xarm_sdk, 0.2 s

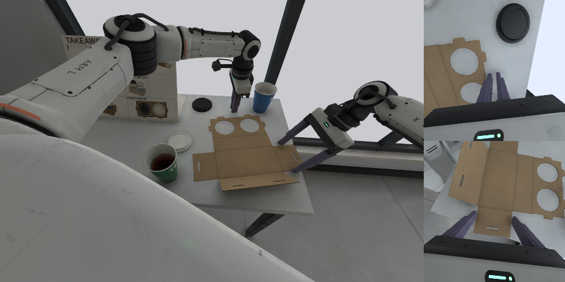R 524 -47 16, -28 37 -88, 80 60 0, 105. L 634 217 35, 11 8 -99, 79 60 14, 12. Base. Head 30 52. Camera 135 38 470, 54 31 -79, 50 -87 0
right.set_servo_cartesian([523.7, -46.6, 16.2, -180.0, -27.9, 126.9])
right.set_gripper_position(696)
left.set_servo_cartesian([634.5, 216.8, 34.8, 172.0, 0.1, 127.1])
left.set_gripper_position(80)
base.move(0.0, 0.0, 0.0)
head.move(30.0, 51.8)

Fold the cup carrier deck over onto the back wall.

right.set_servo_cartesian([523.6, -46.4, 15.5, -180.0, -27.9, 126.9])
right.set_gripper_position(657)
left.set_servo_cartesian([634.4, 213.2, 21.7, 172.1, 0.5, 126.6])
base.move(-0.2, 0.0, 0.0)
head.move(29.9, 51.8)
